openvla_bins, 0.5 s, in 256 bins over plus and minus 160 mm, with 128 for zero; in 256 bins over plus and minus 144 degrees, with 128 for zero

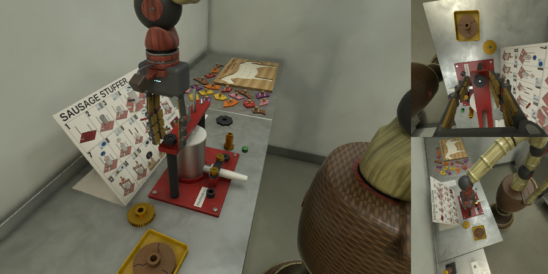R -85 -1 578, -1 82 58, -92 -23 31, 52. Camera 560, 2 -81 -58

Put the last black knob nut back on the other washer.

131 102 113 128 123 124 101
